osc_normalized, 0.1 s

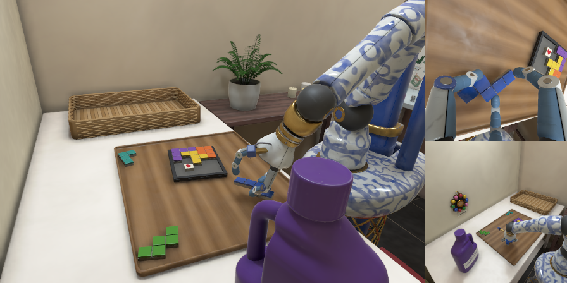R 470 -44 74, 18 -43 -89, -62 -75 23, 63, tips 0 -35 146, 37 21 146, -36 19 147. Camera 962 347 471, -61 -67 -42, -75 67 2

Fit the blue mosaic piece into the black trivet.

[0.006, -0.044, 0.007, 0.001, 0.001, 0.116, 0.33, 0.000, 0.000, 0.000, 0.000, 0.000, 0.000, 0.000, 0.000, 0.000]
